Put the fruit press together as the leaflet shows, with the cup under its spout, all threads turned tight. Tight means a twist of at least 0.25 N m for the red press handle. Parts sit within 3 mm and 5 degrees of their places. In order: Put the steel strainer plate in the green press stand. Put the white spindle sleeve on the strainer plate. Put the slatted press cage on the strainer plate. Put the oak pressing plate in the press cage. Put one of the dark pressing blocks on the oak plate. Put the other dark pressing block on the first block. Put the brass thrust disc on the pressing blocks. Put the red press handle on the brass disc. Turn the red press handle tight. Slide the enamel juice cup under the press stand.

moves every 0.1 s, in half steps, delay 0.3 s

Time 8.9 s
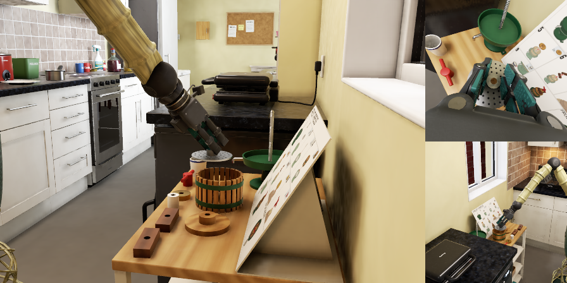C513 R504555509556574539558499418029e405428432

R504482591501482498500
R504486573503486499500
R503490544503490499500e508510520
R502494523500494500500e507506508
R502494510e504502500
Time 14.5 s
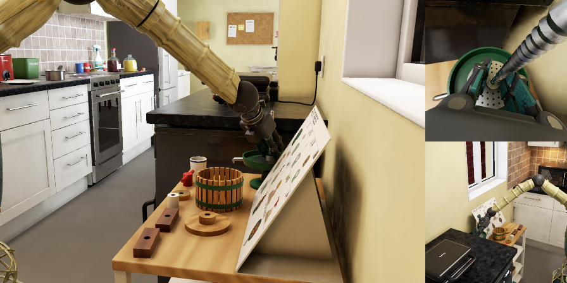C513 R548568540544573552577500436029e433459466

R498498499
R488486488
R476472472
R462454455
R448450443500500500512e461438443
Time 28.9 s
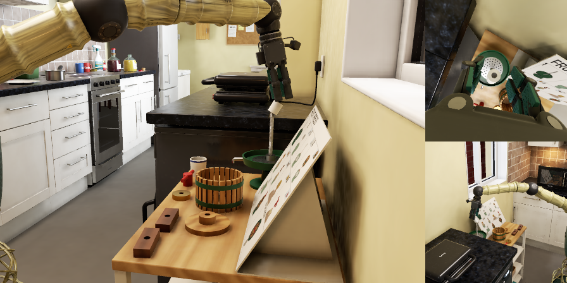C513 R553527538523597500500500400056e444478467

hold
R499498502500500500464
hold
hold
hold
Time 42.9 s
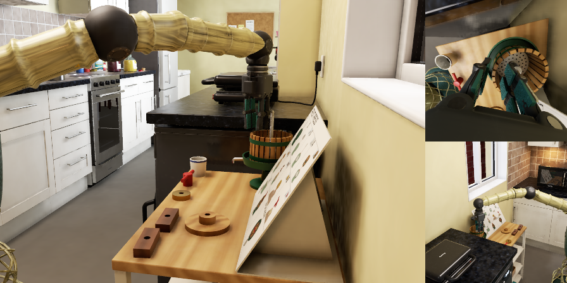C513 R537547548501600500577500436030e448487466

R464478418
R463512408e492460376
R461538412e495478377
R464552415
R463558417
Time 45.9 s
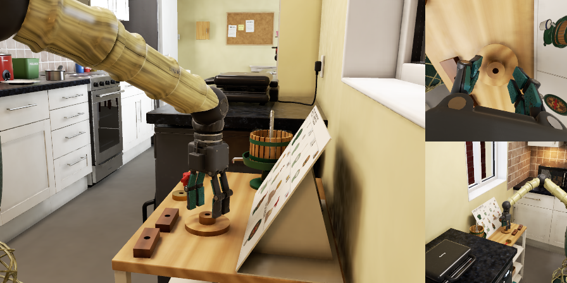C513 R501584465500600500577500436064e432481378

R500500500
R498498499500500500464
hold
hold
hold
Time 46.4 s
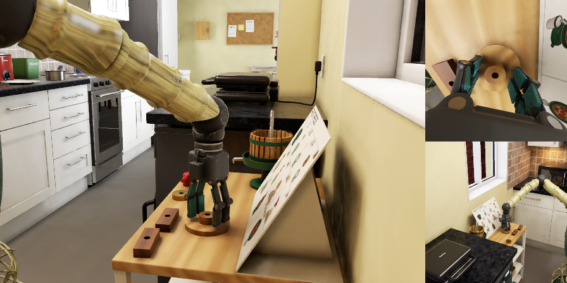C513 R501588465500600500577500436064e433482379

hold
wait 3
R501476503
R505450509e491484500
R513426524e496476513
R524414538e501470530
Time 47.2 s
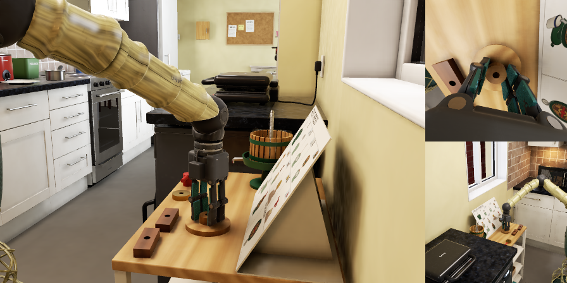C513 R501588464500600500577500436036e433482378

R532408549e506468543
R534410554e509470549
R536418558e515474556
R542424565e517478564
R543432570e520484572
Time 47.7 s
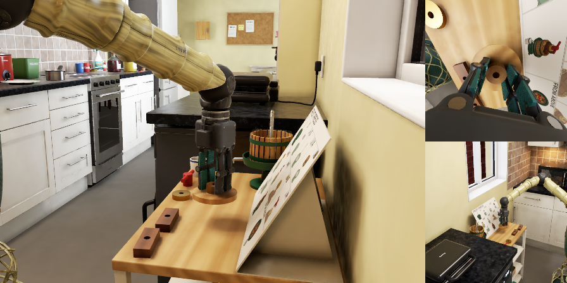C513 R505569472500600500577500436036e432475384

R546434574e522488578
R547438577e525494581
R549442577
R548444579
R548444579
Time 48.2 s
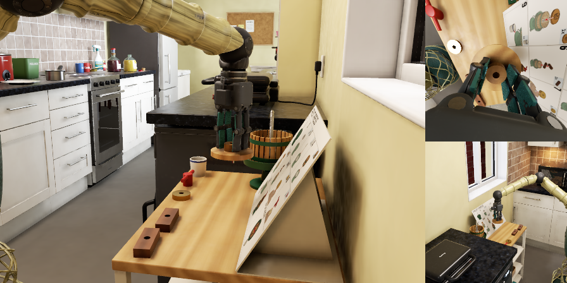C513 R517549489499600500577500436036e437470402

R546444578e520510596
R549448577e520518601
R552456581e518524613
R552464585e516534626
R553480584e511548632
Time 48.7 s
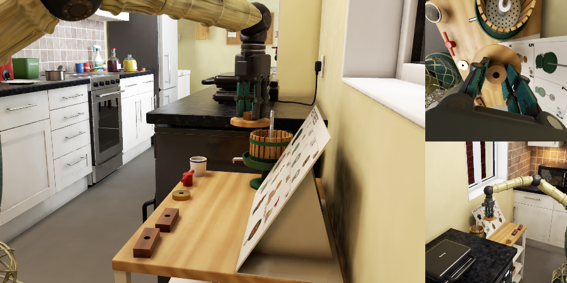C513 R530533511499600500577500436036e443471428

R551494578e507562639
R541506562
R527510545
R515508523
hold
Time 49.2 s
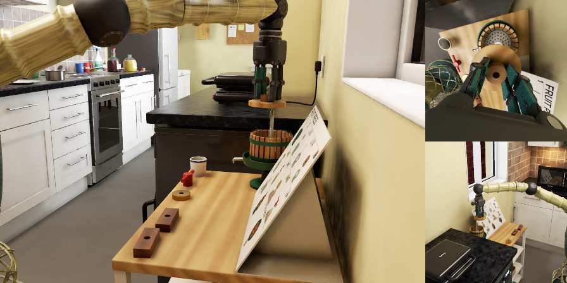C513 R544525532499600500577501436036e447483463

hold
R499498497501500498500
hold
hold
R499508502
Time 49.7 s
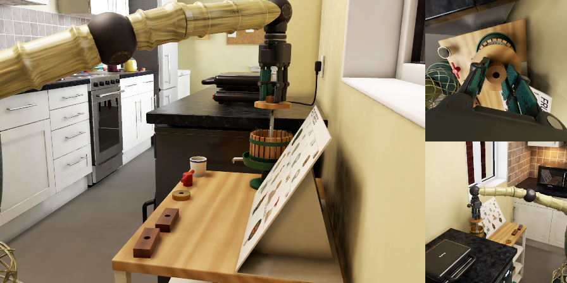C513 R547527538500600500577500436036e447490477

R499518502
R498524499
R499526497
R500536500
R500552500
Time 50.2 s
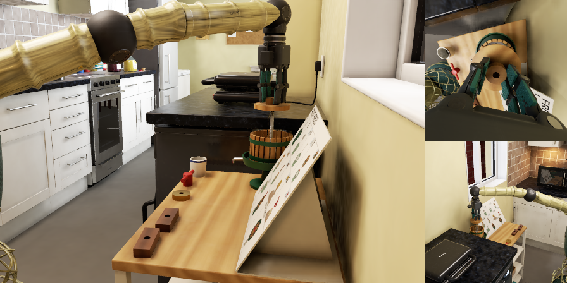C513 R547529539500600500577500436036e447490475

R500560500
R500562500e514520480
R500552500e513522482
R500544500
R498534499
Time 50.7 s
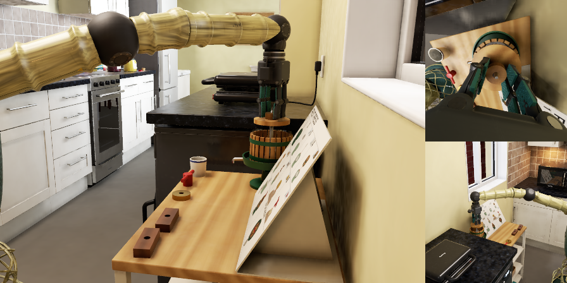C513 R547541539500600500577500436036e449491470

R497532501
R500528500
R500522500
R500510500
hold
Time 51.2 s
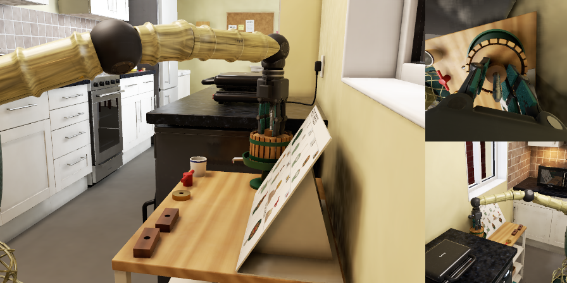C513 R547553539500600500577500436036e451495466

hold
R500506500500500500517
hold
hold
hold
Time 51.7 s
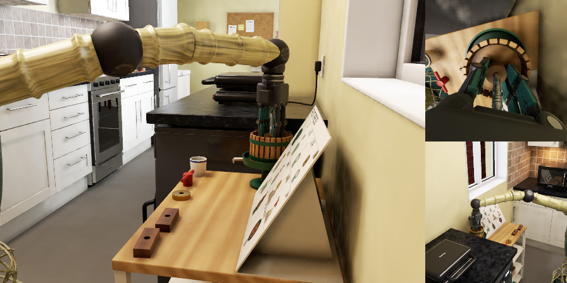C513 R547555539500600500577500436036e452496466

R500482500
R500462500
R499434502
R497410501
R495408497
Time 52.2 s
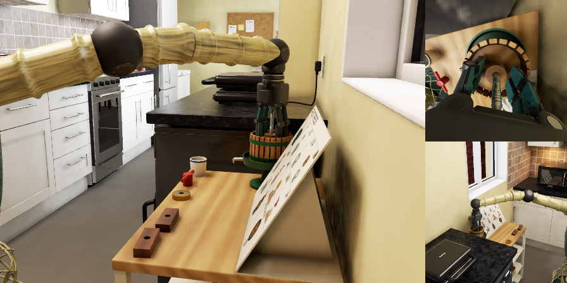C513 R547554538500600500577500436054e452496466

R487428489500498500500
R476466472499494502506e498464450
R461506456499490502500e501460402
R449532446500488500500e499456379
R437544438500486500500e493460374
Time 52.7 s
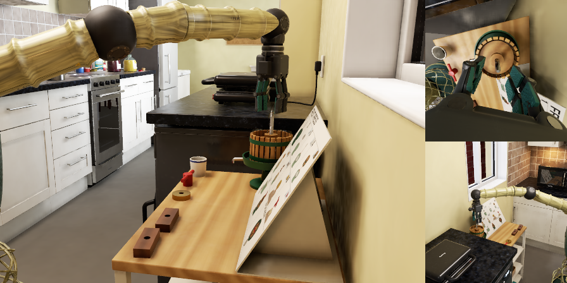C513 R545534537501600500577500437054e448488468

R431550433502484501500
R430552430501482503500
R432552431501484503500
R431552433499484502500e483494398
R430554430499484502500
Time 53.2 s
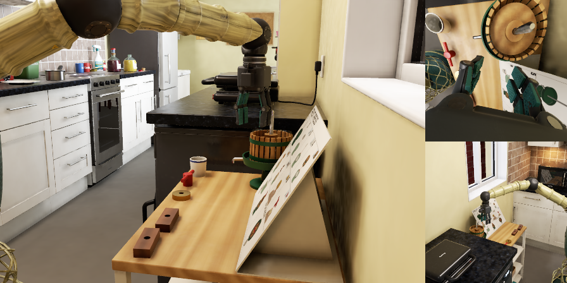C513 R530544521501600500585499447060e447477438

R430554430501484503500
R431550433501484503500
R431552431499482502500e478508413
R431552431499484502500e477512415
R431552431499484502500e475512419
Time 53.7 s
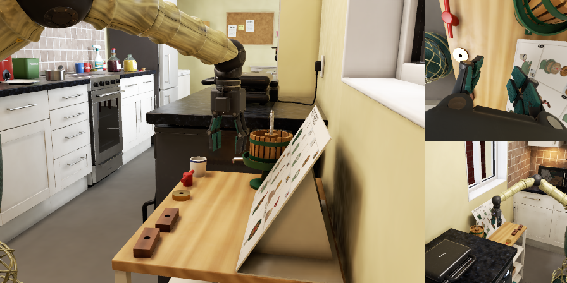C513 R511558503501600501592499460060e442474411

R431552433499484502500e472512422
R431552433499484502500e470514425
R432550433499484502500e469516427
R434548434499484502500
R441542442499486502500
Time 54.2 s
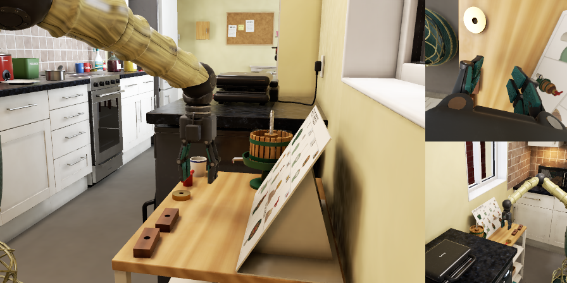C513 R493572484501600500597499475060e435476388

R457532457499490502500
R473520473499494502500
R487510489
hold
hold
